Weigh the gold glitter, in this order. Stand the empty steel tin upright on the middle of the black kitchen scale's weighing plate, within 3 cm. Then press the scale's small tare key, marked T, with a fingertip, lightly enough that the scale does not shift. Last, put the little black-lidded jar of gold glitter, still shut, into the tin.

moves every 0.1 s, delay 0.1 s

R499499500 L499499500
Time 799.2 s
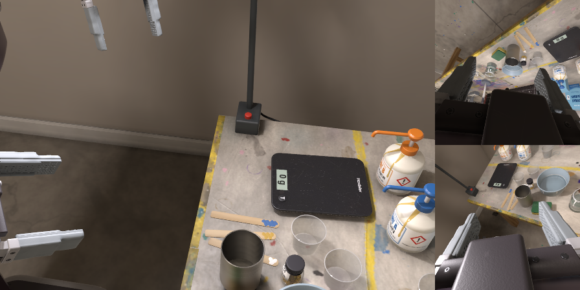C546 R458614335574550545539521411094e404517317 L466618427519590461587502549094e413512437

R499501500 L499501500
R499505500e500506500 L499506500e500506500
R500511500e500512501 L500512500e500513500
R500517500e499518501 L500517500e499518500
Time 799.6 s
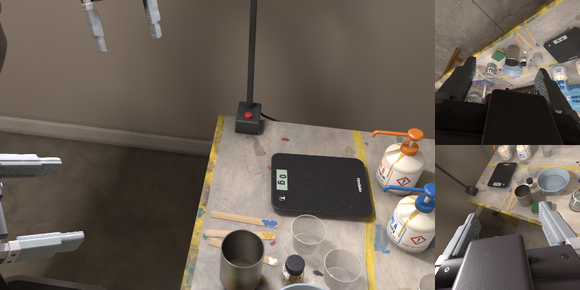C546 R458615335574550545539521411094e404518316 L465620427519590461587503549094e414513438

R499522500e502523499 L499521500e501521500
R499527500e505527496 L499526500e503524501
R499527500e504526497 L499526500e503525501
R500523500e500523500 L500523500e500523500
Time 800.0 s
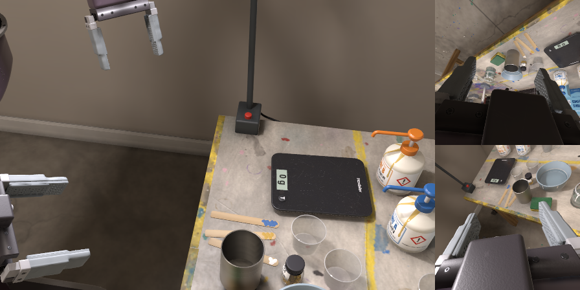C546 R458627335574550545539521411094e405530315 L465632427519590461587503549094e415524438

R499522500e499523501 L500522500e500523500
R499522501e499523501 L499522501e500523500
R499521500e499522501 L499522501e499523500
R499523500e500523500 L499523500e500524500
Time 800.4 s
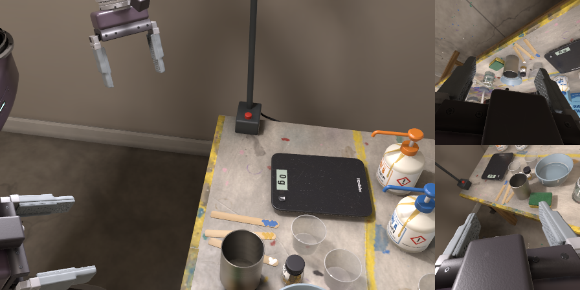C546 R458635335574550545539521411094e405538316 L465640427519590461587503549094e415532438

R499523500e500523500 L499523500e500523500
R500523500e500523500 L499523500e500523500
R500523500e500523500 L500522500e500523500
R499522500e500523500 L500522500e499523500
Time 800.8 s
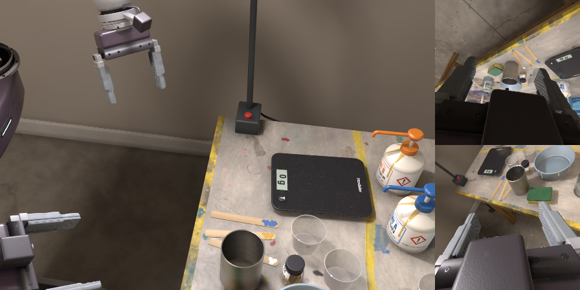C546 R458647335574550545539521411094e405550315 L466651427519590461587502549094e415544438

R499521500e499522501 L499521500e499522500
R499521500e499522501 L499521500e499522500
R499520500e498521501 L499520500e499522500
R499516500e496518503 L499516500e496520499
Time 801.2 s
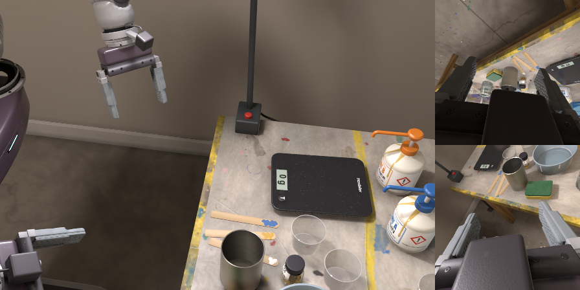C546 R458655335574550545539521411094e405557316 L466659427519590461587502549094e415551438

R499510500e496512504 L499511500e496514499
R499504501
hold
R500500500
